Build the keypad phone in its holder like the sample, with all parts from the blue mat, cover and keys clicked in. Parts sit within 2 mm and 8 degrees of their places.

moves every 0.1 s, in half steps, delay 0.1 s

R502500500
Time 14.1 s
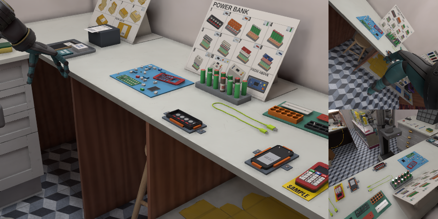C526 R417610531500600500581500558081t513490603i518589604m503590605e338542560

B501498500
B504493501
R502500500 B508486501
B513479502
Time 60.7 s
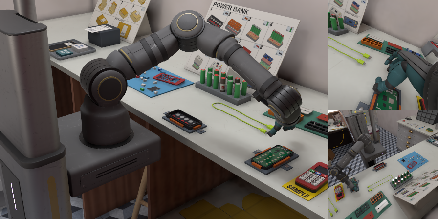C526 R578648527478590537582496557027t513512591i513567591m505536562e512578537

R432500649500502478500e397444584
R429500644500502478500e393446567
R424500639498502477500e389448554
R418500636497502479500e385450541
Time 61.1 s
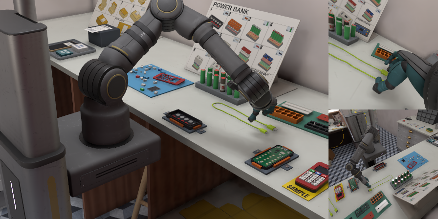C526 R568649550490593537582487556028t513512591i513567591m505536562e497569551

R413500631495502481500e383454531
R408500626494502485500e383460521
R403500619492500488500e385462511
R397500614489500492500e387466499
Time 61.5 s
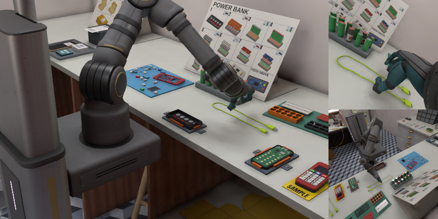C526 R556649571501594535580479555028t513512591i513567591m505536562e479561557

R392500612485500495500e391468488
R387500607482500499500e396470478
R381500602479498503500e408470468
R378500597479498505500e426472459
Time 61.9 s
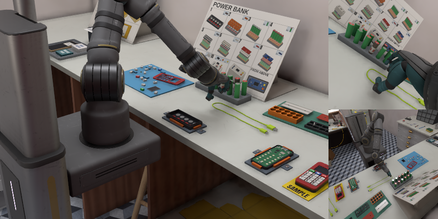C526 R540649588505596528580480557028t513512591i513567591m505536562e462556556

R373500594477498506500e445472452
R369500589476498508500e468472450
R364500586477498506500
R362498582477498506500
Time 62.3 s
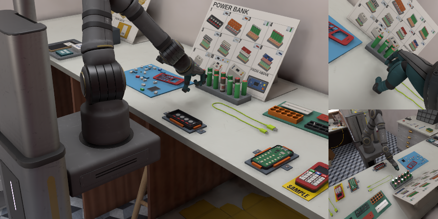C526 R520649603501599516580489559028t513512591i513567591m505536562e451552550

R365500577479498503500
R371504569482498501500
R389512558486498500500
R409520544490498498500
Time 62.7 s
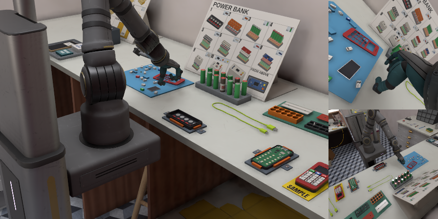C526 R499649615500600505579498561028t513512591i513567591m505536562e451549546

R440522528
R467518517
R486512508
hold
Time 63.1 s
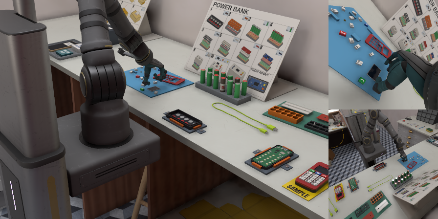C526 R487652621500600500579499561028t513512591i513567591m505536562e447552549

hold
hold
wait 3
R503498496
hold
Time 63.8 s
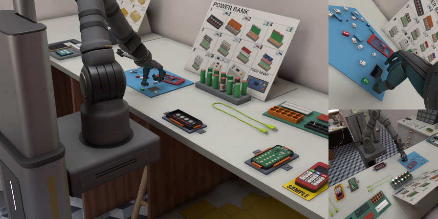C526 R487653621500600500579500561028t513512591i513567591m505536562e447552550

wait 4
R502500500
hold
hold
R502510500
R502518500498498502500
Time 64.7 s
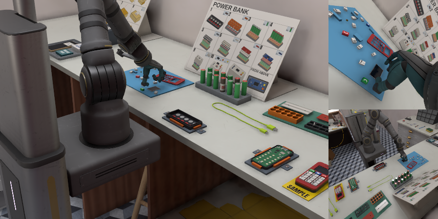C526 R487653621500600500579500561028t513512591i513567591m505536562e447552550

R502522500
R502520500
R502516500
R502512500
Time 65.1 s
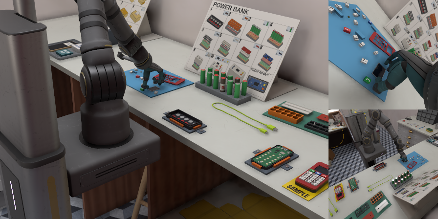C526 R487656621500600499578501562028t513512591i513567591m505536562e446554552

R502510498
R502508498
hold
hold
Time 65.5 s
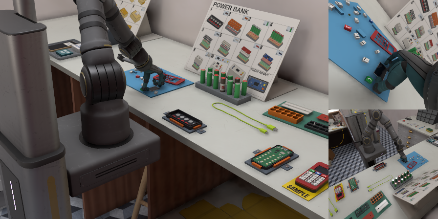C526 R487658621500600499578501562028t513512591i513567591m505536562e446555553

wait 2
Rt500505500i500495501
hold
Ri501495500
Ri501495500
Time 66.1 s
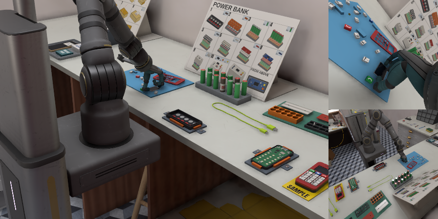C526 R487658621500600499578501562023t513515591i513564592m505536562e445555553

Rt500498499i500498499
Rt500501499i500496499m500500499
Rt500502499m500500497
Rt500504499
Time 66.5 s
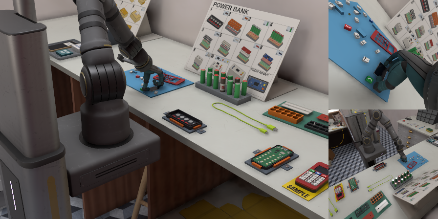C526 R487658621500600499578501562022t513514590i514562591m505536561e445555553

Rt500504499i500496499m500500497
Rm500500497
R502498500i501495499
Rm500500497
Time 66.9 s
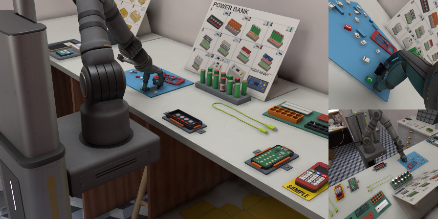C526 R487658621500600499578501562022t513515591i514562592m505537557e445555553

hold
hold
R500494498m500500498
R500490498
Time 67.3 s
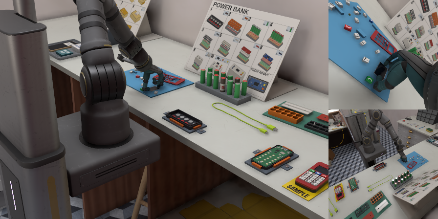C526 R487658621500600499578501562022t513515591i514562592m505537555e446555553

R502486498
R502480498m500501499
R507472495
R512464490500504500500
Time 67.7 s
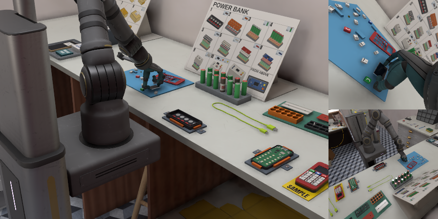C526 R487656621500600499578501562022t513515591i514562592m505537553e446554552

R526460478500510500500
R541458462500516500500
R560464443500524500500
R577474426500532500500
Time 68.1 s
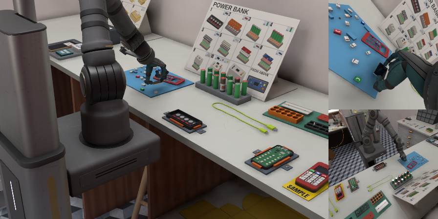C526 R491650618500600500581500558022t513515591i514562592m505538553e449551548

R590484414500538500500
R597492405500540500500
R600496401500542500500
R601498397500542500500
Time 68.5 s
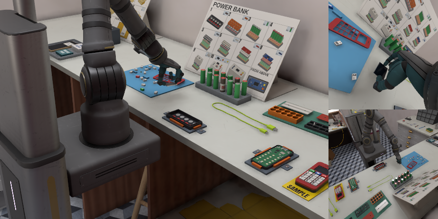C526 R504647605500600500591500541022t513515591i514562592m505538553e453547542

R601498397500544500500
R599500395498544500500
R597500393498544500500
R596500390498544500500
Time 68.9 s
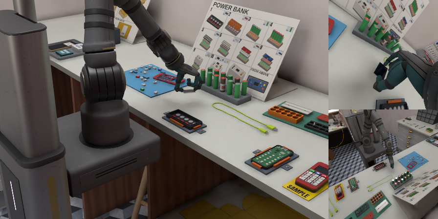C526 R519647589499600500598501519022t513515591i514562592m505538553e456546539

R594500388500544500500
R592500388500544500500
R590500385500542500500
R591498384498542498500
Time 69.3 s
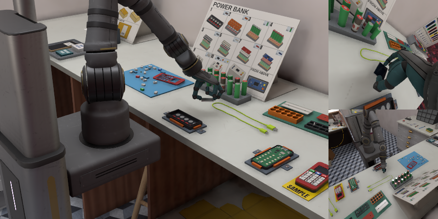C526 R534647572499600500600501496022t513515591i514562592m505538553e460546539

R587498381498542498500
R585498379498544500500
R582500378500544500500
R582500376500542500500
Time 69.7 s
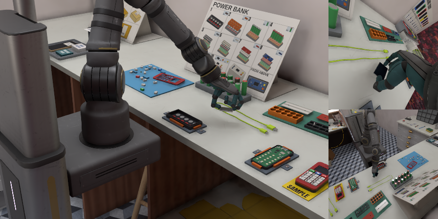C526 R547647554499600500596501473022t513515591i514562592m505538553e465547540

R578500377500542500500
R576500377500540500500
R571500380500540500500
R569500380498538500500
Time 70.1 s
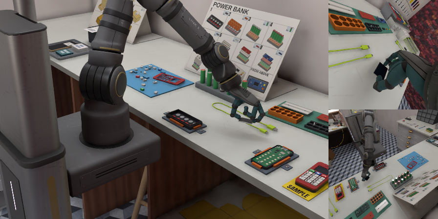C526 R559647535499600500588501453022t513515591i514562592m505538553e474549541

R566500383498538498500
R564500385498538498500
R559502390500536498500
R556506396500534500500
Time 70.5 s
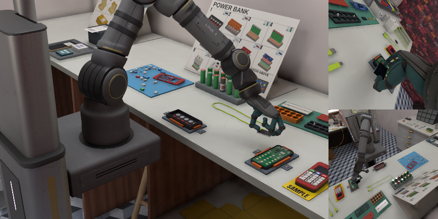C526 R569647517499600500577501436022t513515591i514562592m505538553e484552540

R548512409500528500500
R539518425500524500500
R527518450
R517516470500510498500t501504499i500495498
